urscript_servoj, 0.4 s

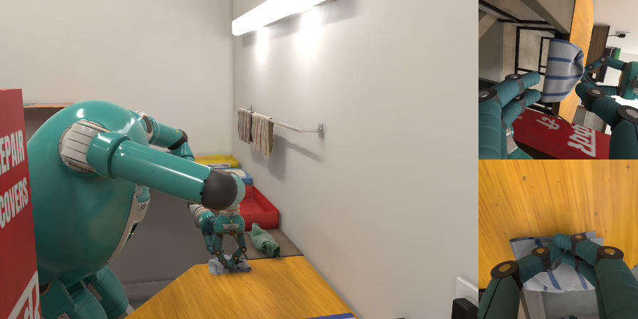R joints 92 36 -82 107 -109 84 81, 398 -22 733, 1 -5 -100, -98 -20 0, 0, tips 0 -5 143, 12 2 143, -12 8 145. L joints 42 80 -76 117 -132 -22 -3, 353 159 722, 40 -85 -34, 16 -31 94, 40, tips 0 29 146, 12 -29 147, -12 -28 147. Torso joints 411. Base. Camera 450 -1302 1276, -2 98 -18, 100 2 0
servoj([1.6136, 0.6268, -1.4284, 1.8706, -1.8942, 1.4638, 1.4219]) # right
rq_move(255) # right
set_thumb([0.000, -0.005, 0.143]) # right
set_index([0.012, 0.002, 0.143]) # right
set_middle([-0.012, 0.008, 0.145]) # right
servoj([0.7245, 1.3995, -1.3241, 2.0477, -2.3115, -0.3818, -0.0471]) # left
rq_move(174) # left
set_thumb([0.000, 0.029, 0.146]) # left
set_index([0.012, -0.029, 0.147]) # left
set_middle([-0.012, -0.028, 0.147]) # left
set_torso([0.411])
set_base([0.000, 0.000, 0.0000])

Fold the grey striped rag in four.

servoj([1.6078, 0.6199, -1.4236, 1.8387, -1.8876, 1.4515, 1.4030]) # right
rq_move(254) # right
set_thumb([0.000, 0.006, 0.138]) # right
set_index([0.012, -0.003, 0.141]) # right
set_middle([-0.012, -0.003, 0.141]) # right
set_middle([-0.012, -0.029, 0.147]) # left
